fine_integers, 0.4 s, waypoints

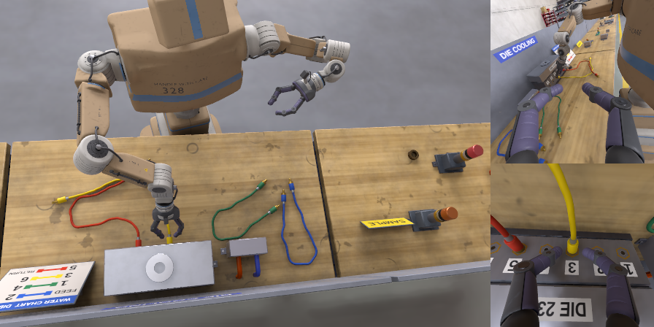R 539 -206 88, 53 -11 -84, 20 98 0, 31, tips 0 -24 146, 0 24 147. L 262 254 357, 23 -94 -25, -96 -17 -24, 30, tips 0 24 146, 0 -23 147. Base. Camera 715 -168 1426, -25 23 -94, 31 94 14
53900,-20560,8801,2614,25540,-734,3134,0,-2389,14646,0,2405,14679,26173,25403,35701,14630,-14748,13865,3032,0,2407,14622,0,-2286,14685,0,0,0

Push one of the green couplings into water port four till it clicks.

48446,-19382,12767,2619,25558,-754,3184,0,-2449,14644,0,2411,14650,26150,25395,35717,14636,-14763,13870,3100,0,2441,14654,0,-2322,14694,18,-3,2
